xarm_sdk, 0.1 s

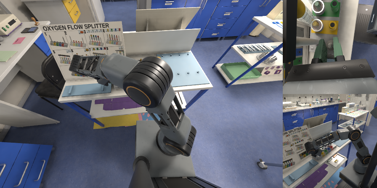R 365 308 68, 22 -61 -76, -94 -33 -1, 19. Base. Camera 8 166 495, 52 -1 -86, -1 -100 0
arm.set_servo_cartesian([364.8, 307.9, 67.6, -179.5, -40.4, -71.2])
arm.set_gripper_position(172)
base.move(0.0, 0.0, 0.0)

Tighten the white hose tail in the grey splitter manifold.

arm.set_servo_cartesian([363.2, 306.8, 68.7, -179.8, -40.3, -46.2])
